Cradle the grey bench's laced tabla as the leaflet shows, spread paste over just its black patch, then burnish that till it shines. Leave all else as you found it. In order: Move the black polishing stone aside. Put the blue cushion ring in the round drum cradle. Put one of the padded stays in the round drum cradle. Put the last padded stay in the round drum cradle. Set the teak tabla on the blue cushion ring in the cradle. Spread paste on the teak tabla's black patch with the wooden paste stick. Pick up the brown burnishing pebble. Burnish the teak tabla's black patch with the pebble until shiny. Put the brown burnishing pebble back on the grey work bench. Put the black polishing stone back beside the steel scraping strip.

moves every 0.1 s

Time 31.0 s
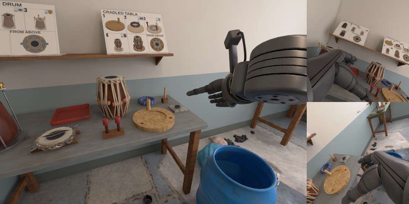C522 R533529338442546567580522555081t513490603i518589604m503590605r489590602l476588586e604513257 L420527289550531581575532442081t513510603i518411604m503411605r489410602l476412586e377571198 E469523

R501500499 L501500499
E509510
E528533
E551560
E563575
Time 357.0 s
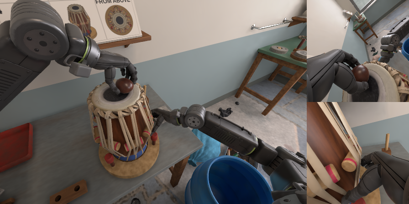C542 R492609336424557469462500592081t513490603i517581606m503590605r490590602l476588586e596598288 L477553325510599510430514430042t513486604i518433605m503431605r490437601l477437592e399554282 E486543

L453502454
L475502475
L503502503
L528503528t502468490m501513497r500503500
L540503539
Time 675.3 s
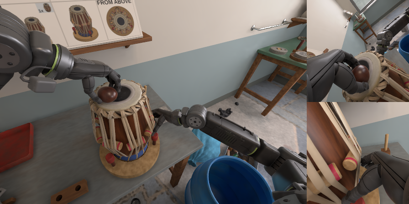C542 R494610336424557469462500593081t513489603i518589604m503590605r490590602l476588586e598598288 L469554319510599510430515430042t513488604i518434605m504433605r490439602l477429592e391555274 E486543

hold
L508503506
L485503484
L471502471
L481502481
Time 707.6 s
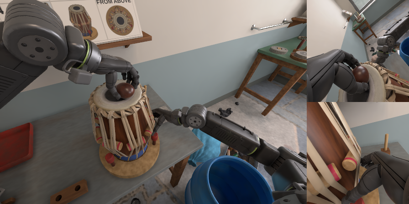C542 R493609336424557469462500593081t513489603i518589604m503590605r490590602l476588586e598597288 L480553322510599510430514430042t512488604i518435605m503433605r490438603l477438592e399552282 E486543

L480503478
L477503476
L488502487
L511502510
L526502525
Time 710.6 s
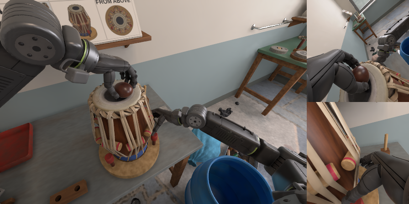C542 R493609336424557469462500593081t513489603i518589604m503590605r490590602l476588586e598597287 L477553321510599510430514430042t513488604i518434605m503432605r489438602l477438592e398552281 E486543

L466502469
L491502494
L519502521
L539502541
L542503543
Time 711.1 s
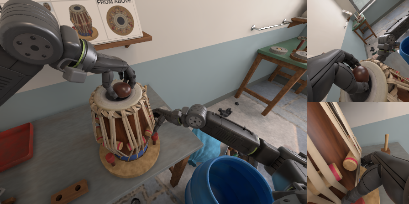C542 R494609336424557469462500593081t513489603i518589604m503590605r490590602l476588586e598597288 L480553325510599509430513430041t513488604i519435605m503433605r489438602l477438592e398553281 E486543

L516503516
L483502484
L459502461
L452503456
L472502475
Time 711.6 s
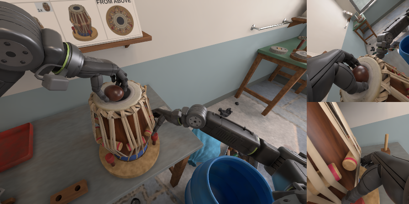C542 R494609336424557469462500593081t513489603i518589604m503590605r490590602l476588586e598597288 L472553318510599511430515430041t513487604i519434605m503432605r489438602l477438592e393554277 E486543

L499503501
L524503526
L537503539
L534503535
L520503520
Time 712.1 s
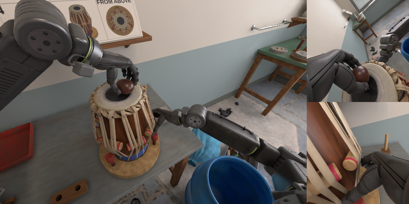C542 R494609336424557469462500593081t513489603i518589604m503590605r490590602l476588586e598598288 L480553327510599509430513430041t513488604i519435605m503433605r489438602l477438592e400553283 E486543

L494503494
L470502473
L455502459
L454503458
L480503483
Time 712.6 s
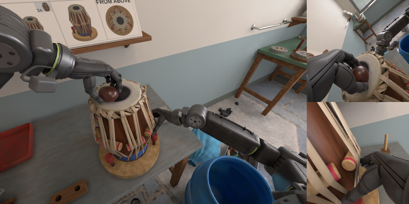C542 R494609336424557469462500593081t513489603i518589604m503590605r490590602l476588586e598597288 L468553317510599511430515430041t513487604i519435605m503432605r489438602l477438592e391555274 E486543

L513502514
L538502539
L546503547
L532503532
L511503511
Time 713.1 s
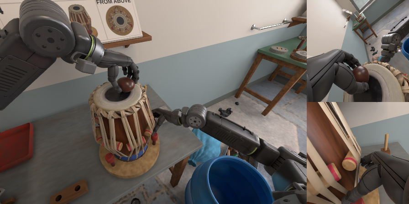C542 R493609336424557469462500593081t513489603i518589604m503590605r490590602l476588586e598597288 L480553330509599509430513430041t513488604i519435605m503433605r489438602l477438592e401553283 E486543

L484502486
L465502468
L455502459
L458502461
L485502487
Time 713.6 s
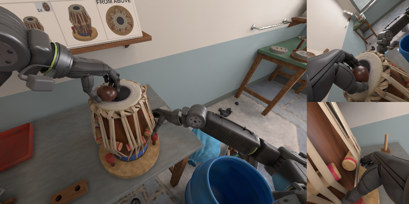C542 R494609336424557469462500593081t513489603i518589604m503590605r490590602l476588586e598597288 L467553318510599511430515430041t513487604i519435605m503432605r489438602l477438592e390555273 E486543

L516502517
L539502541
L546503547
L531503532t500467490i498518496m501511497
L509503510
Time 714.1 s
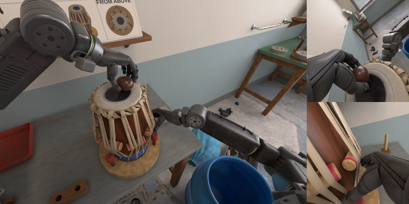C542 R493609336424557469462500593081t513489603i518589604m503590605r490590602l476588586e598597288 L479553331509599509430513430041t512488604i518435605m503433605r489438602l477438592e401553283 E486543

L483502485
L464502467
L454502458
L457502460
L485502487
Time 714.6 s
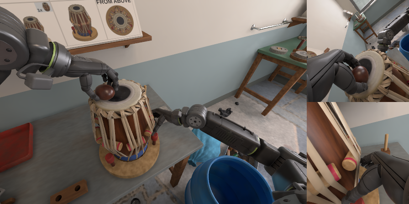C542 R494609336424557469462500593081t513489603i518589604m503590605r490590602l476588586e598597288 L466553319510599511430515430042t511488604i518435605m503432605r489437602l477438592e390555273 E486543

L516502517t503467490r502505499
L539502541
L546503547
L532503532
L510503510
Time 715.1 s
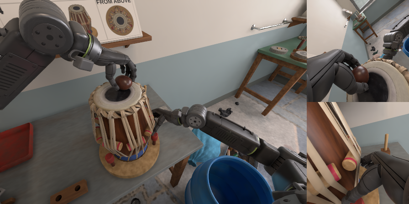C542 R493609336424557469462500593081t513489603i518589604m503590605r490590602l476588586e598597288 L478553332509599509430513430042t512488604i518435605m504432605r490437602l477438592e401553283 E486543

L483502485
L465502468
L455502459
L458502461
L485502488t503467491
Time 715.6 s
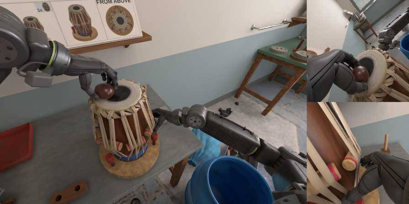C542 R494609336424557469462500593081t513489603i518589604m503590605r490590602l476588586e598597287 L466553321510599511430515430042t512487604i518434605m504432605r490437602l477438592e390555273 E486543

L516502518
L540503541
L546503546
L529503529
L506503507t503466490r500504500
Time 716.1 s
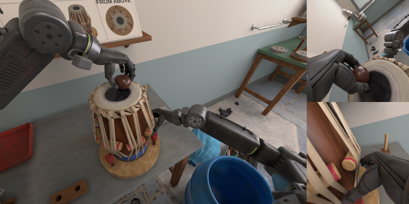C542 R493609336424557469462500593081t513489603i518589604m503590605r490590602l476588586e598597287 L477553333510599509430513430042t512488604i518435605m504433605r490438602l477438592e400553283 E486543

L479502482
L463502466
L458503462
L466503469
L493502496
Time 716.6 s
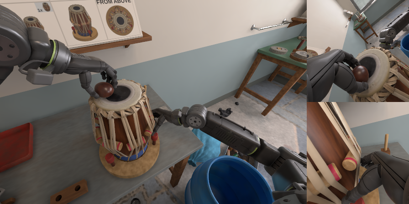C542 R494609336424557469462500593081t513489603i518589604m503590605r490590602l476588586e598597288 L465553322510599511430515430042t513487604i518434605m504432605r490437603l477438592e390556273 E486543

L521502523
L541503542r501506499
L544503545
L519503519
L491502491
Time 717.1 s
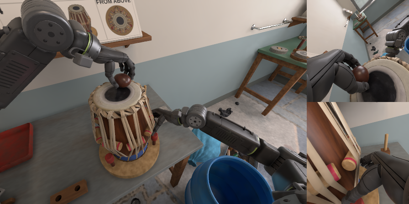C542 R493609336424557469462500593081t513489603i518589604m503590605r490590602l476588586e598597287 L476553334509599509430513430042t514487604i518434605m504432605r490438602l477438592e401554283 E486543

L480502481
L484503486
L493503494
hold
hold
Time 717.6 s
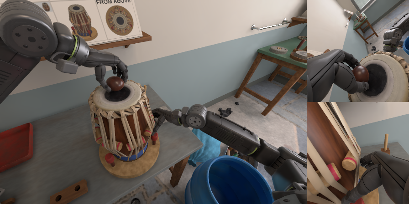C542 R493609336424557469462500593081t513489603i518589604m503590605r490590602l476588586e598597287 L472553330510599510430514430041t514487604i518434605m504432605r490438602l477438592e396555280 E486543

L496503496
L482503485
L469503473
L467503471t500468490
L478503480
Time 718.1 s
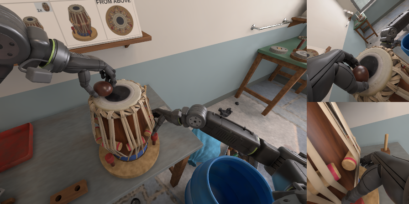C542 R493609336424557469462500593081t513489603i518589604m503590605r490590602l476588586e598597288 L463553323510599511430515430041t513487604i518434605m504432605r490438602l477438592e390556273 E486543

L503503503
L523502521
hold
L509503507
L486503484
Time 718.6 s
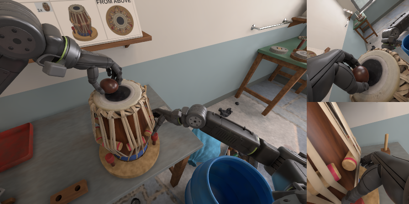C542 R493609336424557469462500593081t513489603i518589604m503590605r490590602l476588586e598597287 L468553327510599510430514430042t513488604i518435605m504432605r490438602l477438592e393555277 E486543

L472503471
L481502480
L501502501
L525503523
L534503532
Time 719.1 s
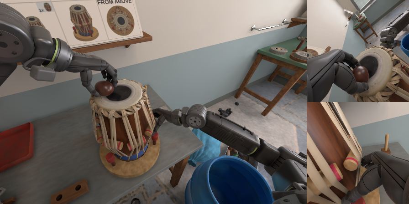C542 R494609336424557469462500593081t513489603i518590604m503590605r490590602l476588586e599597288 L467553326510599510430514430042t513488604i518435605m504433605r490438602l477438592e391556275 E486543

L516503513
L489503487
L471503470
L470503470
L492502492
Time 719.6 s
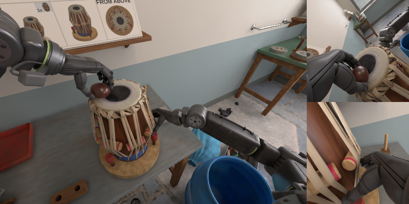C542 R494609336424557469462500593081t513489603i518589604m503590605r490590602l476588586e598597288 L462553321510599511430515430042t512488604i518435605m504432605r490437602l477438592e389556272 E486543

L516502516
L526503524
L520503517
L497503494
L478503477
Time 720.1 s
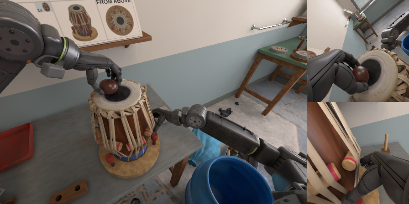C542 R493609336424557469462500593081t513489603i518589604m503590605r490590602l476588586e598597287 L467553325510599510430514430042t512488604i518435605m504432605r490438602l477438592e393555276 E486543

L478503477
L491502490
L514502513
L528503527
L519503517
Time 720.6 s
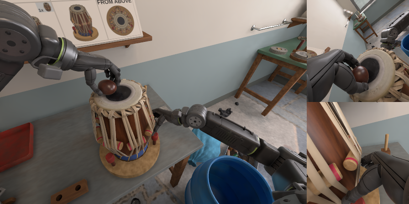C542 R494609336424557469462500593081t513489603i518589604m503590605r490590602l476588586e598597288 L469553327510599509430514430042t512488604i518435605m504433605r490438602l477438592e393555276 E486543

L498503496
L475502474
L466503466
L485502484
L512502511
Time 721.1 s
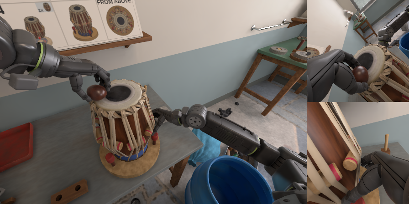C542 R494609336424557469462500593081t513489603i518590604m503590605r490590602l476588586e599597288 L462553320510599510430514430042t512488604i518435605m504433605r490438602l477438592e388556270 E486543

L530502529
L531503528
L508503505
L483503481
L474503473
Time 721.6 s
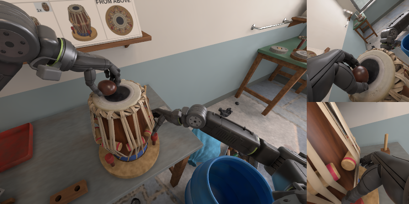C542 R493609336424557469462500593081t513489603i518589604m503590605r490590602l476588586e598597287 L466553324510599510430514430041t512488604i518435605m504432605r490437602l477438592e392555275 E486543

L481502480
L503502503
L522503521
L522503521
L509503507
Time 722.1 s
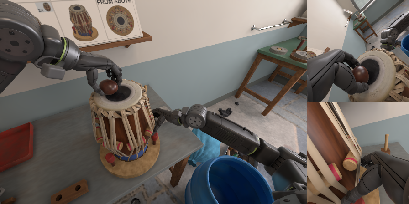C542 R494609336424557469462500593081t513489603i518589604m503590605r490590602l476588586e598597288 L468553326510599510430514430041t512488604i518435605m504433605r490438602l477438592e393555277 E486543

L486503485
L473503472
L481502481
L501502500
L524503523
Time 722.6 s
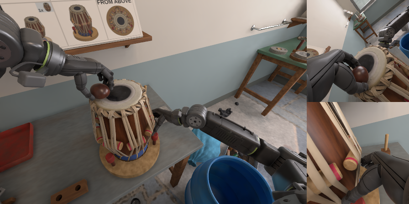C542 R494609336424557469462500593081t513489603i518590604m503590605r490590602l476588586e599597288 L464553322510599510430514430041t512488604i518435605m504433605r490438602l477438592e389556272 E486543

L534503532
L516503514t502466490i499517496m500510498
L489502487
L471503469
L470502469
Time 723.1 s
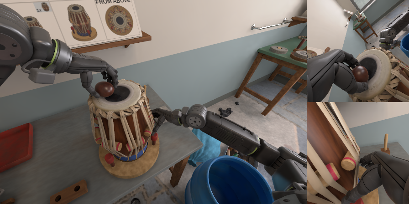C542 R493609336424557469462500593081t513489603i518589604m503590605r490590602l476588586e598597287 L466553323510599510430514430041t512487604i518435605m503432605r490437602l477438592e390556273 E486543

L493502492
L517503516
L526503525
L520503518
L497503495
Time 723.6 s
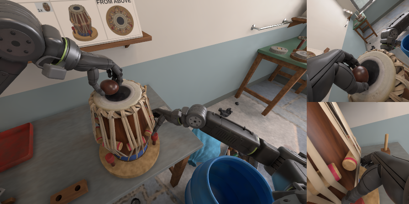C542 R493609336424557469462500593081t513489603i518589604m503590605r490590602l476588586e598597288 L469553326510599509430514430041t513488604i518435605m503433605r490438602l477438592e393555277 E486543

L478503477
L478503477
L491502490
L514502513
L528503526
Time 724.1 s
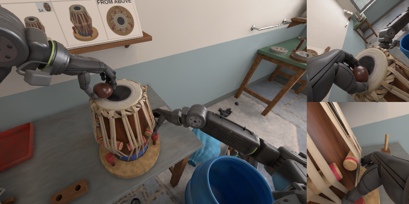C542 R494609336424557469462500593081t513489603i518589604m503590605r490590602l476588586e599597288 L466553323510599510430514430041t513488604i518435605m503432605r490437602l477438592e390556273 E486543

L519503517
L498503496
L475503475
L466503466
L485502484
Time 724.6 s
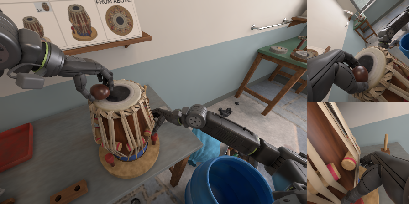C542 R494609336424557469462500593081t513489603i518589604m503590605r490590602l476588586e598597288 L462553319510599510430515430041t513487604i518435605m503432605r490437602l477438592e388556271 E486543

L512503510
L530502528
L531503528
L508503506
L483503482
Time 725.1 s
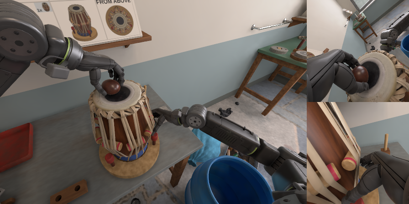C542 R493609336424557469462500593081t513489603i518589604m503590605r490590602l476588586e598597287 L469553325510599509430513430041t513487604i518435605m503432605r490437602l477438592e394555277 E486543

L473503473
L480503480t500467490r501506498
L503502503
L522503521
L522503520
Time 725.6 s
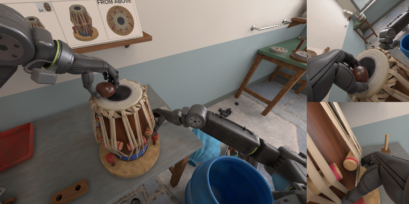C542 R494609336424557469462500593081t513489603i518589604m503590605r490590602l476588586e598598288 L468553324510599510430514430041t512488604i518435605m503432605r490437602l477438592e391556275 E486543

L511503508
L500503498
hold
Lr501505499
hold
hold
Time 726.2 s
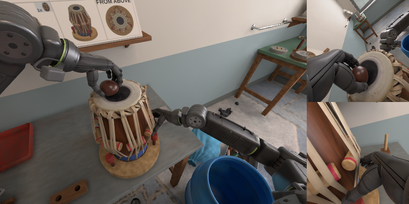C542 R493609336424557469462500593081t513489603i518589604m503590605r490590602l476588586e598597287 L469553325510599510430514430041t511487604i518435605m503432605r489436602l477438592e393555276 E486543

L499501499e498494498
L499500499t501475494i499514498m501509499r501504499e495490497
Lt500491499i500505500m500503500r500501500e497492497
L499500498t500501500i500499500m500499500r500499500l500499500
Li500499500m500499500r500499500l500498500
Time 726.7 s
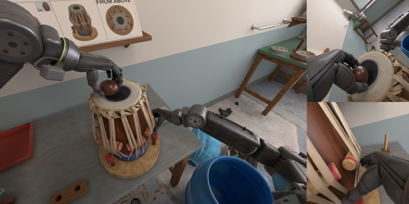C542 R494609336424557469462500593081t513489603i518589604m503590605r490590602l476588586e598597288 L469553325510599510430514430044t511488604i518433605m503431605r489435602l477438592e392553275 E486543

Lt500502500i500499500m500498500r500498500l500497500
Lt500502500i500498500m500498500r500498500l500497500
Lt500506500i500495500m500495500r500494500l500493500
Lt501507500i500492500m500494500r500493500l500491500
Lt501505500i500495500m500496500
